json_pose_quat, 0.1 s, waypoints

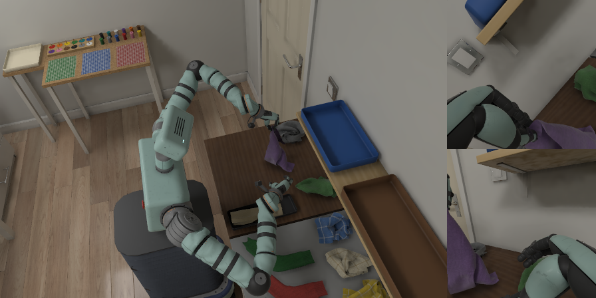R 498 -31 955, 1 78 -63, 99 9 12, 55, tips 13 6 105, 18 73 105, 4 73 105. L 546 190 1041, 12 -1 -99, -99 6 -12, 0, tips 13 -29 105, 18 -41 105, 6 -41 106. Base. Camera 181 -884 2262, 8 64 -76, 97 -22 -9
{"right": {"position": [0.498, -0.031, 0.955], "rotation": [0.277, -0.591, -0.683, -0.328], "gripper": 0.055, "thumb": [0.013, 0.006, 0.105], "index": [0.018, 0.073, 0.105], "middle": [0.004, 0.073, 0.105]}, "left": {"position": [0.546, 0.190, 1.041], "rotation": [0.041, -0.684, 0.727, -0.045], "gripper": 0.000, "thumb": [0.013, -0.029, 0.105], "index": [0.018, -0.041, 0.105], "middle": [0.006, -0.041, 0.106]}, "base": [0.000, 0.000, 0.000]}

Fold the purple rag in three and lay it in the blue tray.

{"right": {"position": [0.499, -0.027, 0.957], "rotation": [0.303, -0.580, -0.672, -0.347], "gripper": 0.054, "thumb": [0.013, 0.005, 0.105], "middle": [0.004, 0.072, 0.105]}, "left": {"position": [0.540, 0.187, 1.073], "rotation": [0.027, -0.670, 0.742, -0.030], "thumb": [0.015, -0.053, 0.095], "index": [0.016, -0.027, 0.098], "middle": [0.004, -0.032, 0.101]}}
